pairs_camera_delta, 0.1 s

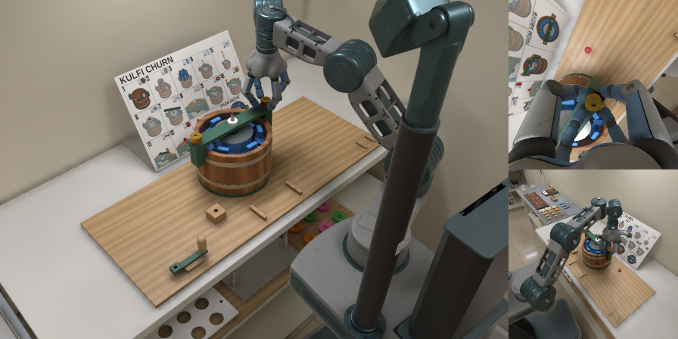R 32 -199 1439, -1 74 67, 46 60 -65, 41, tips 0 -30 157, 31 0 157, 0 30 157, -31 0 157. Base. Camera 1039, 0 -74 -68

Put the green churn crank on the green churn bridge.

position x=+0 y=+1 z=+0 grip=+1 thumb thumb_x=+0 thumb_y=+0 thumb_z=+0 index index_x=+0 index_y=+0 index_z=-1 middle middle_x=+0 middle_y=+0 middle_z=+0 ring ring_x=+0 ring_y=+0 ring_z=+0 | base forward=+0 left=+0 turn_left=+0.0
